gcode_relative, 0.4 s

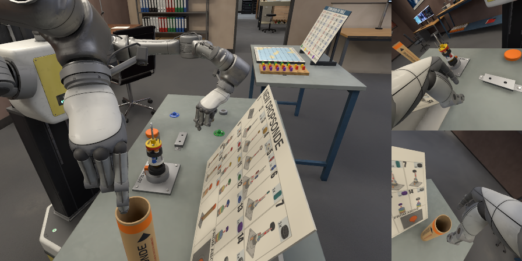R 711 -383 313, 0 0 -100, 70 -71 0, 48, tips 11 7 134, 16 95 135, 7 47 80, -11 43 71. L 625 133 124, -13 3 -99, 37 93 -3, 17, tips 15 -28 134, 17 -75 135, 7 -47 79, -11 -43 71. Base. Camera 933 -574 566, -38 77 -52, 90 43 -1

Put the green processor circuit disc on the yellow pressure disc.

T1 G91 G1 X-0.1 Y0.4 Z0.2 A0.0 B0.0 C0.0 S47.9
T2 G91 G1 X17.7 Y95.4 Z-22.0 A-0.4 B-0.1 C-5.1 S16.6
